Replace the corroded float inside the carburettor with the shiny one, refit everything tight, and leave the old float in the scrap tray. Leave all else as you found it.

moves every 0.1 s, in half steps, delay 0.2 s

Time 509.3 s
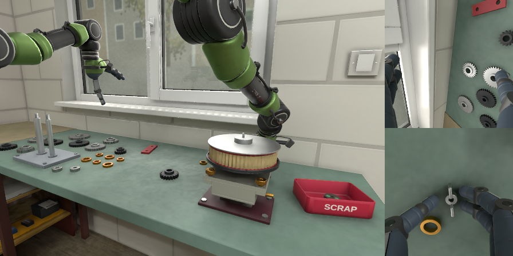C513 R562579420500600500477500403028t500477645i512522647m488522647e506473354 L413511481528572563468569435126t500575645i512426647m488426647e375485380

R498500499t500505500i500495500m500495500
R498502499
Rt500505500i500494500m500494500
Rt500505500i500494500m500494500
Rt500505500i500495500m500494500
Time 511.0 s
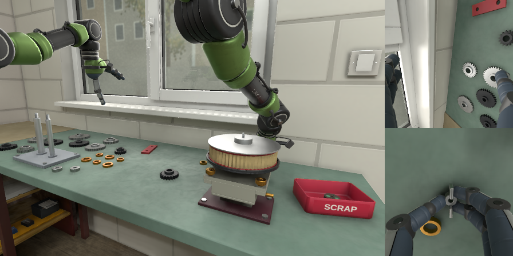C513 R562579420500600500477500403006t500488644i512512646m488510646e507473354 L413511481528572563468569435126t500575645i512426647m488426647e375485380

R496410498m500494498
R497384496
R497370496t500509497i500492497m500493497
R496364495500498500500t500510496i500491497m500492497
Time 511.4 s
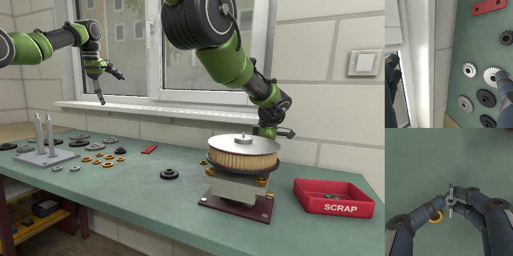C513 R562567420500600500477500403006t500488644i512512646m488510646e500478348 L413511481528572563468569435126t500575645i512426647m488426647e375485380

R495364493500496500500t500511495i500490496m500491496
R485366482500490500500
R475372470500482500500t500511496i500489496
R456390448499468502500
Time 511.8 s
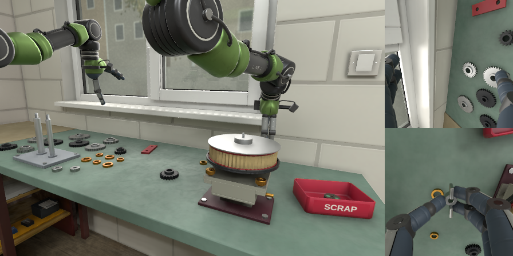C513 R561544419500600501479501402006t500488644i512512646m488510646e494481343 L413511481528572563468569435126t500575645i512426647m488426647e375485380

R441410429499456502500
R426440411499446502500
R416464403500438500500
R412484399500436500500
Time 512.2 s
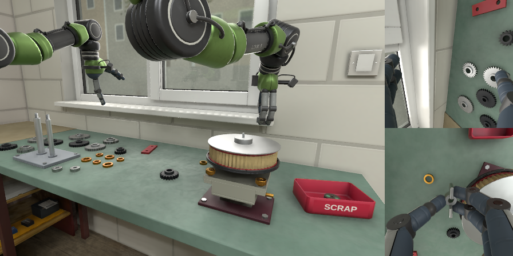C513 R555530411500600500497500400006t500488645i512512646m488510646e490483338 L413511481528572563468569435126t500575645i512426647m488426647e375485380

R413494402500436500500
R423502412499442502500
R437510428499452502500
R458518452499468502500
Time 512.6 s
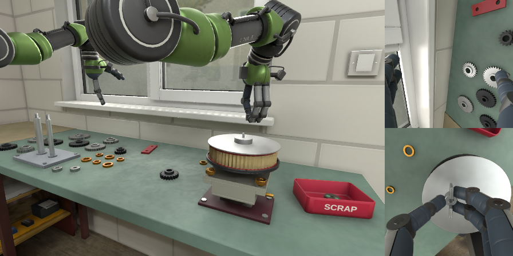C513 R541526395500600500531500405006t500488645i512512646m488510646e479486327 L413511481528572563468569435126t500575645i512426647m488426647e375485380

R474526472499482502500
Rt500507497i500492497m500495498
R496512495500496500500
hold
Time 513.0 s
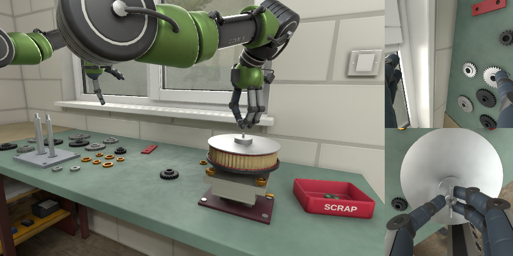C513 R534530387500600500548500412006t500488645i512512647m488510646e472486322 L413511481528572563468569435126t500575645i512426647m488426647e375485380

hold
hold
R498500495
R500502496
R500506496
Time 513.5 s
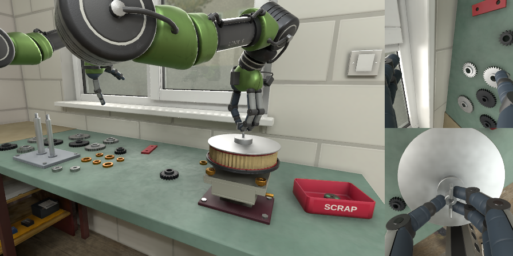C513 R534530387500600500549500413006t500488645i512512647m488510646e472486322 L413511481528572563468569435126t500575645i512426647m488426647e375485380

R499512497
R499516497
R499518497
hold
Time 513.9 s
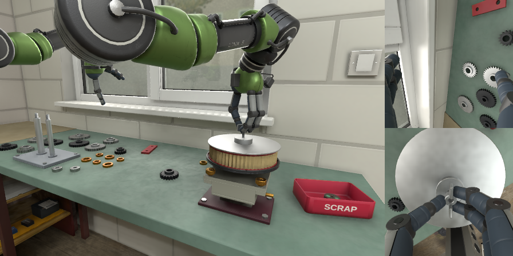C513 R534532386500600500549500413006t500488645i512512647m488510646e472486322 L413511481528572563468569435126t500575645i512426647m488426647e375485380

hold
Ri500492497
R499500497i500493497
hold
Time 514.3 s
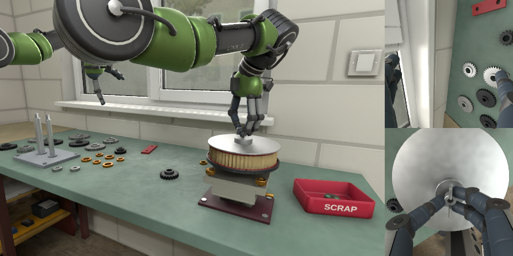C513 R534534386500600500549500413006t500487645i512512646m488509646e472486322 L413511481528572563468569435126t500575645i512426647m488426647e375485380

Rt500509496i500492497
Rt500505498i500496498m500497499
R499502497t500500501i500500501m500500501
Rt500498500i500502500m500502500
R499500497t500497500i500503500m500503500
R500494496t500496500i500504500m500504500
R504486493t500492500i500508500m500511500
R516484491t500487500i500513500m500515500
R536488493t500490500
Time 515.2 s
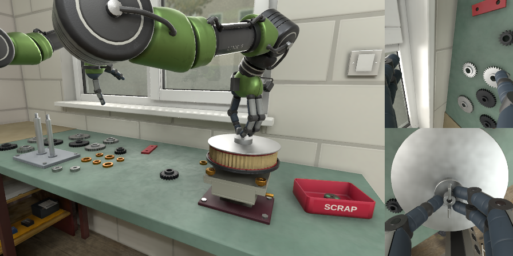C513 R534533386500600500549500413016t500482645i512516646m488514646e472486322 L413511481528572563468569435126t500575645i512426647m488426647e375485380

R550494484
R551498469
R533500449t500499500
R506500439m500501500
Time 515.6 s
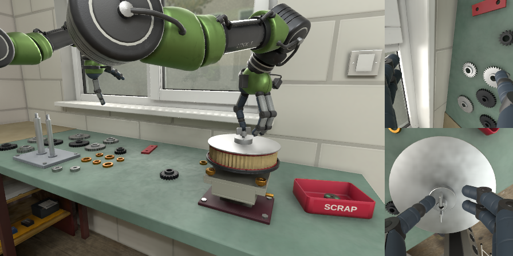C513 R541532384500600500549500413038t500471646i512527646m488526646e476486324 L413511481528572563468569435126t500575645i512426647m488426647e375485380

R475500443
R452498460t500504499
R438498488
R437500518
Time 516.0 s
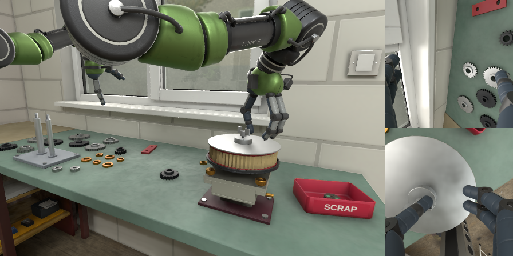C513 R541532376500600500549500413041t500469646i512527646m488527646e474486322 L413511481528572563468569435126t500575645i512426647m488426647e375485380

R455500544
R483502559t500498501
R516500557t500496501
R544500540
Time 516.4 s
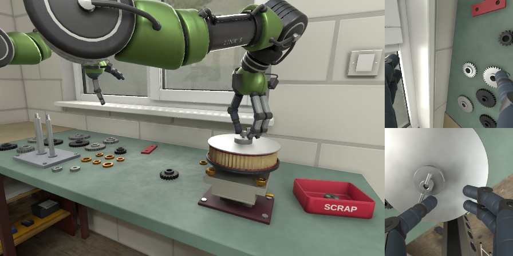C513 R532532378500600500549500413035t500475644i512527646m488527646e467486319 L413511481528572563468569435126t500575645i512426647m488426647e376485380

R557500513t500495501
R558500482
R542498457
R516498438
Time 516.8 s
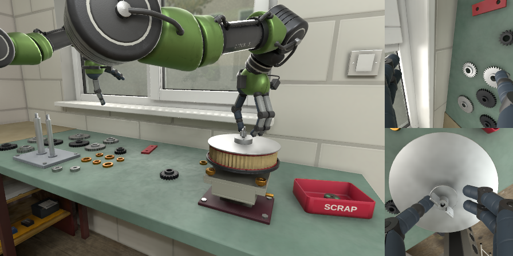C513 R539532385500600500549500413040t500470646i512527646m488527646e474486323 L413512482528572563468569435126t500575645i512426647m488426647e376485380

R485498439t500503500
R457500453t500505499
R439500478t500506499
R434500507t500505499
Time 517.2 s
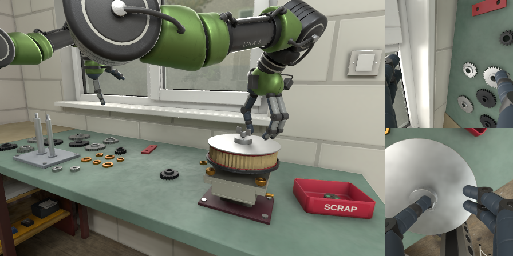C513 R541532376500600501549500413042t500468646i512527646m488527646e472486322 L413511481528572563468569435126t500575645i512426647m488426647e375485380

R448500535
R474500556t500499501
R506502560t500497501
R535502549t500495501
